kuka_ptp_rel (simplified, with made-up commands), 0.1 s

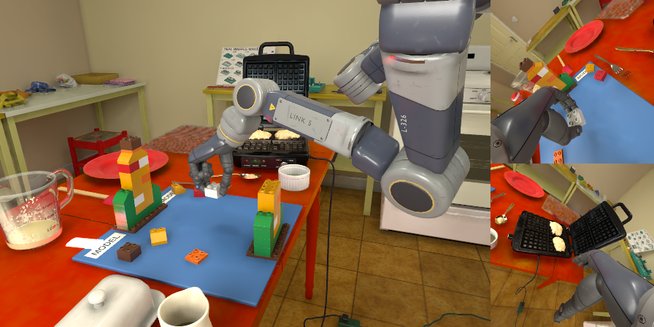R joints 15 53 61 97 -11 -113 -75, 398 -503 238, 0 0 -100, 100 -1 0, 96, tips 15 -12 123, 21 106 124, 4 106 125, -13 107 122, -28 104 102. L joints 98 -27 -104 98 -36 -67 14, 485 87 96, 0 0 -100, -98 -21 0, 25, tips 15 -26 124, 25 -66 125, 8 -66 125, -10 -41 57, -22 -42 51. Torso joints 626. Base. Camera -2 584 414, 58 -73 -35, -79 -62 -2

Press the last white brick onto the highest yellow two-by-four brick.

R: PTP_REL {A1 -0.03, A2 -0.02, A3 0.01, A4 -0.05, A5 0.00, A6 0.08, A7 0.02}
L: PTP_REL {A1 -5.75, A2 1.28, A3 1.10, A4 4.06, A5 -1.81, A6 -3.87, A7 3.73}
L: GRIP(10.5)
